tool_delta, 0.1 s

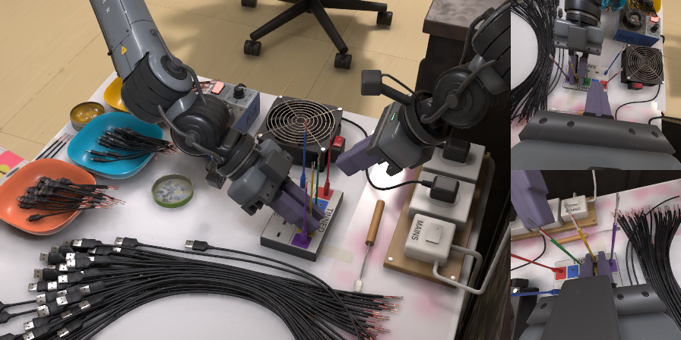R 67 737 648, 73 61 -30, -38 0 -93, 11. L 118 654 677, -59 77 25, 38 0 92, 0. Base. Camera 780, -1 70 71, 100 2 0

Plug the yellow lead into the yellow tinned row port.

R496500503500499500489 L500500500500500500501 B500500500
